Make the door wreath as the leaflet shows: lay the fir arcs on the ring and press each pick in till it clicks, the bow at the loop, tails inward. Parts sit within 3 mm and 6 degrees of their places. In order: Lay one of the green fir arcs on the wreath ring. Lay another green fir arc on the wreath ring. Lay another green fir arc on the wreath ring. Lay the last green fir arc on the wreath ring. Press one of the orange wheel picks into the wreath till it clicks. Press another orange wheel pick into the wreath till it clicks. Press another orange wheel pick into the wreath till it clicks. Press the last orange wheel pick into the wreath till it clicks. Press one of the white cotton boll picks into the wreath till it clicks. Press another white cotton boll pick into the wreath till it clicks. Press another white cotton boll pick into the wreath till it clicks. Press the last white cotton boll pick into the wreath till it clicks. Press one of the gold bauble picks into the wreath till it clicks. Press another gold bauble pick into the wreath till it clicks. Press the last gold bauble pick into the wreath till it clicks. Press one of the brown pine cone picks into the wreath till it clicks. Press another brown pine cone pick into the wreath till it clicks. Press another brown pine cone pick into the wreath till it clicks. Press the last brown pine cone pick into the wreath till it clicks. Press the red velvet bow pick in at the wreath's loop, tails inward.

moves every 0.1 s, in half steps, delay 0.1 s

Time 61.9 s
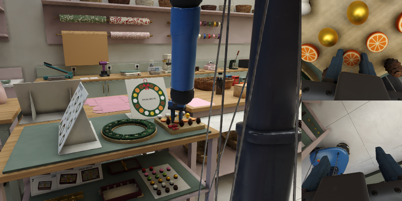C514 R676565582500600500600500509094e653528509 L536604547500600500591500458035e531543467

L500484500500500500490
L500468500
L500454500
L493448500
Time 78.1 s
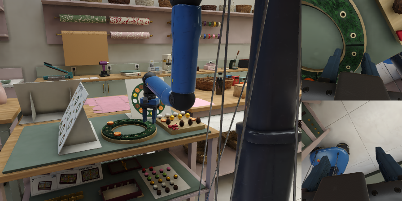C514 R676565582500600500600500509094e653528509 L499594526497600500591502458044e529544452

L594490553
L592494552
L593494551
L595498552
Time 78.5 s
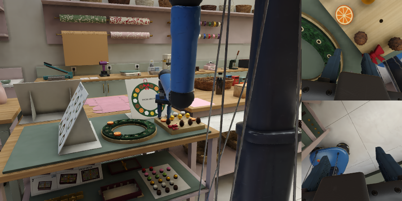C514 R676565582500600500600500509094e653528509 L519592537497600500591503458044e529544459

L595502552502498497500
L596506550
L597510548500500496500
L594516546
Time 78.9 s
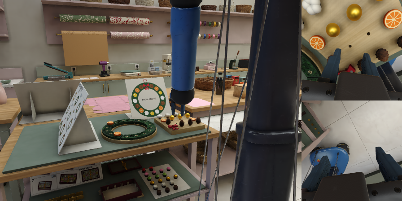C514 R676565582500600500600500509094e653528509 L540592548497600500591503459044e532542469

L589522543499500497500
L571526534499500497500
L546524521
L521514511502500497500
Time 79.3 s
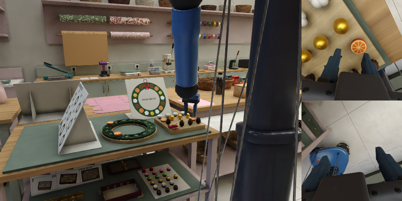C514 R676565582500600500600500509094e653528509 L559597557499600499591501458044e538539480

hold
L500500500
hold
L500502500
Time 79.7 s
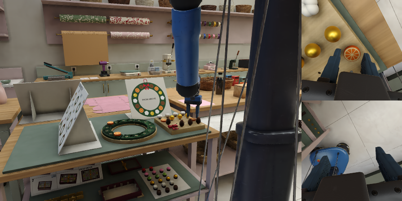C514 R676565582500600500600500509094e653528509 L561599558500600500591500459044e539538481

L501514498
L501526498
L501524498
L501516498
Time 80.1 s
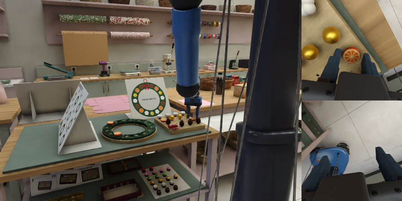C514 R676565582500600500600500509094e653528509 L562602558500600500591500458044e539538481

hold
L498502499499502502500
L500498500499500502460
L500498500500500500460
